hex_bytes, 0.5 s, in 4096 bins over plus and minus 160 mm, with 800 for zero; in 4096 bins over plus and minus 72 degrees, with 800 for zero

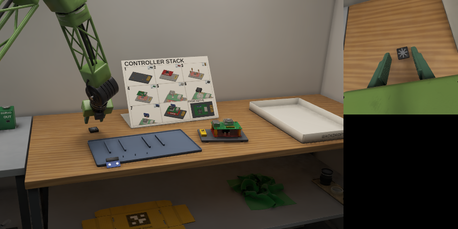R -310 528 1408, -29 72 63, 91 0 42, 50. Base. Camera 1402, 1 33 94, 100 -2 0

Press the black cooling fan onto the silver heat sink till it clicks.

74C80E9D78058007FB83B800800800
